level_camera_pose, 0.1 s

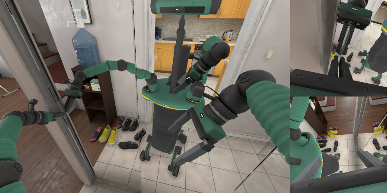R 97 355 253, -58 81 -1, 2 2 100, 110. L -538 546 604, 13 60 79, 99 0 -16, 6. Base. Camera 1548, 0 56 83, 100 0 0
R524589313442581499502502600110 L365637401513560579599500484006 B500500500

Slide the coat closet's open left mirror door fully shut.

R524589314442581499502503600110 L361636402510559580599500488000
